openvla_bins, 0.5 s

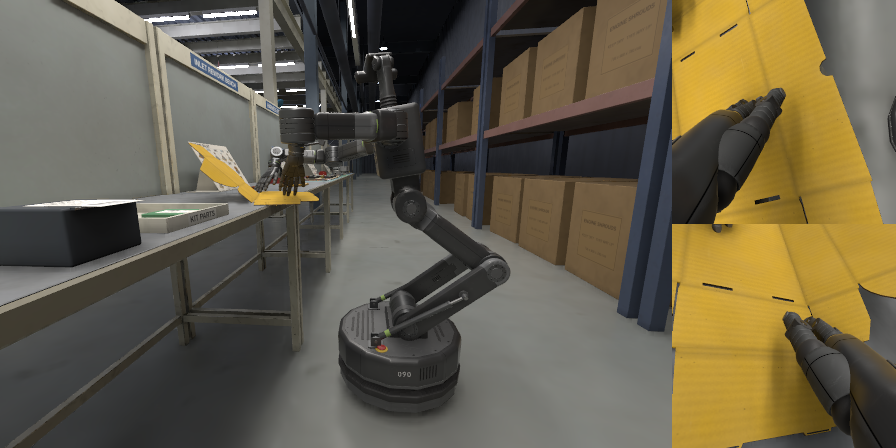R -307 -155 1523, 16 98 12, -35 16 -92, 29, tips 55 104 74, 27 143 97, 5 153 102, -16 145 97, -41 124 84. L -141 -129 1184, 16 97 -19, 42 -24 -88, 30, tips 55 -104 75, 26 -141 100, 2 -157 98, -18 -145 97, -40 -123 85. Base. Camera 938, -2 -98 -18

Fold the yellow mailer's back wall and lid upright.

121 131 116 126 120 128 79 128 128 128 128 128 128 128 128 128 127 128 128 128 128 128 128 128 128 128 128 128 67 128 128 128 128 128 128 129 131 130 128 128 128 128 128 128 128 128 128
